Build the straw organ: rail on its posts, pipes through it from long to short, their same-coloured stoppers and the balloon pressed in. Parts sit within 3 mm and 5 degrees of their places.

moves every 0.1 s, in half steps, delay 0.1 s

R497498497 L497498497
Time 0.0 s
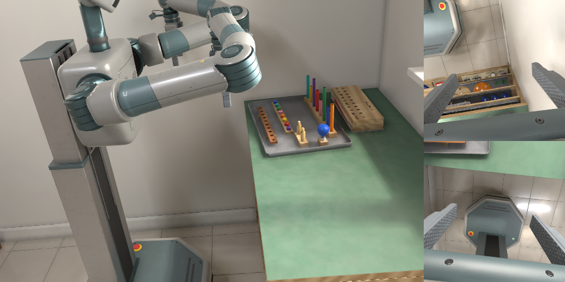C528 R500639583500600500493500400128e506584499 L448640709500600500507500600128e514592662

B501501497
B503502488
B507505476
B511507464
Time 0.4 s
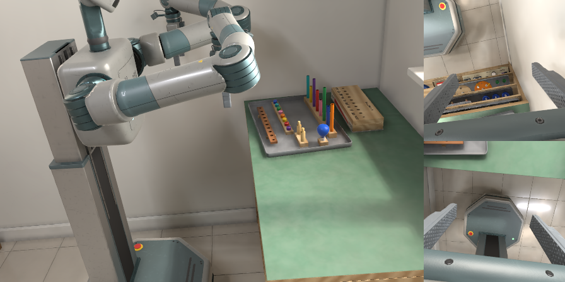C528 R501639580500600500490500401128e505584496 L453640708500600500510500599128e518592658

B514509453
B517511444
B520512436
B522513429
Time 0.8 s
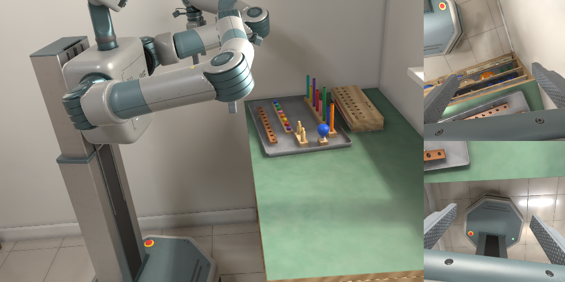C528 R508639566500600500474500404128e498584482 L481640699500600500526500597128e537592640

B523514424
B524515421
B524515420
R497498500 B524514421
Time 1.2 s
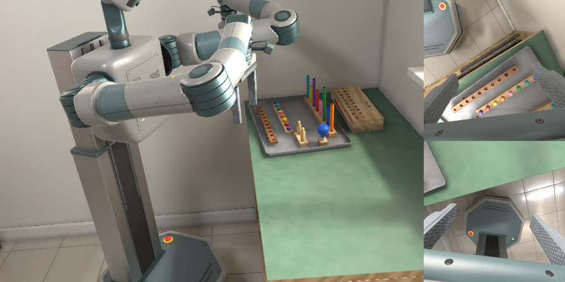C528 R513639544500600500452500412128e485584465 L518640680500600500548500588128e558592610

B523514425
B521513430
B519512436
B517510444
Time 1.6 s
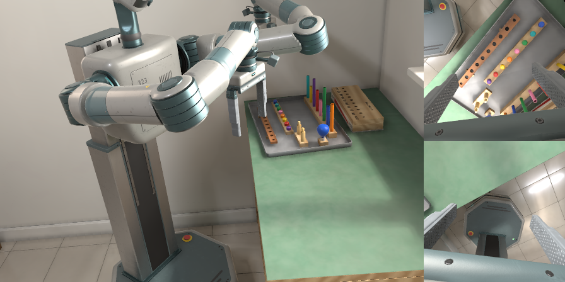C528 R513639523500600500435500424128e469584452 L546640655499600500565500576128e571592578

B514509454
B510507465
B506504477
B503502489
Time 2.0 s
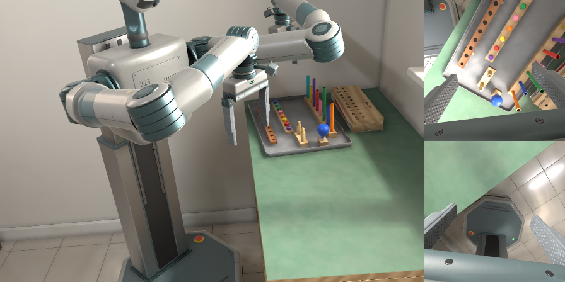C528 R512639512500600500427500432128e460584447 L559640640499600500573500568128e575592561

hold
hold
hold
hold
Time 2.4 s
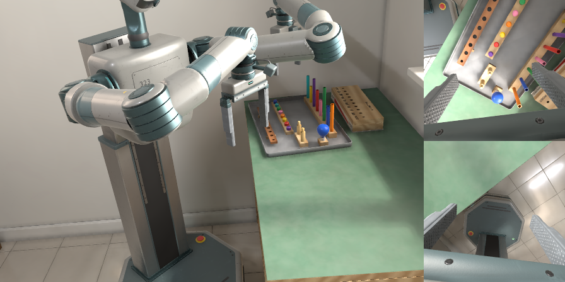C528 R511639512500600500427500432128e459584446 L559640640500600500573500568128e576592560

hold
hold
hold
R490498485 L500512492500508500460e486496476
R480498465 L505526480500516500460e473484459
